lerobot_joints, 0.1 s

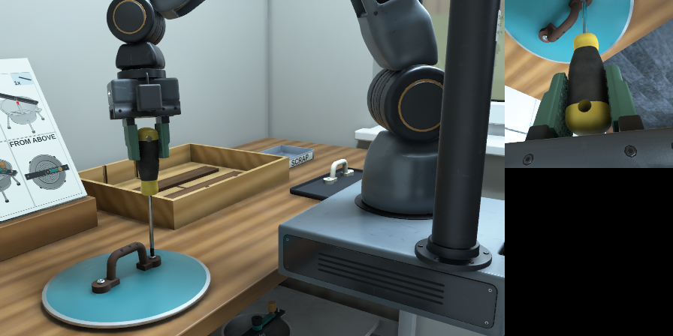R joints -38 15 111 13 58 62, 354 276 201, -16 11 -98, -52 -85 -2, 32. Torso joints 519. Base. Camera -207 797 368, 56 -79 -25, -81 -58 -1
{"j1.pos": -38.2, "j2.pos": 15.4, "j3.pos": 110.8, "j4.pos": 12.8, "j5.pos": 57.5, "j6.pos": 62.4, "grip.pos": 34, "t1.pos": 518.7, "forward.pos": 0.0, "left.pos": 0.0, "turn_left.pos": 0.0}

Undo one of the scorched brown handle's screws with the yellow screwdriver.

{"j1.pos": -37.9, "j2.pos": 14.0, "j3.pos": 111.8, "j4.pos": 13.5, "j5.pos": 55.7, "j6.pos": 73.6, "grip.pos": 23, "t1.pos": 519.0, "forward.pos": 0.0, "left.pos": 0.0, "turn_left.pos": 0.0}
